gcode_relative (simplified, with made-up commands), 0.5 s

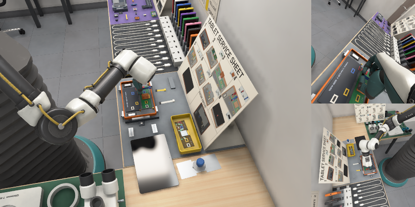R 410 -338 805, 0 -1 -100, 62 79 0, 1, tips 18 34 107, 19 57 108, 7 43 64, -10 41 57, -22 41 52. Base. Camera -60 -851 1541, 48 43 -77, 65 -76 -2

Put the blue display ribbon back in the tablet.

G91 G1 X-15.3 Y19.1 Z-8.6 A0.2 B-0.2 C-0.6 S0.0
M100 (middle) 0.0 1.0 -0.6
M100 (ring) -0.8 1.5 -1.6
M100 (little) -0.4 1.6 -1.1
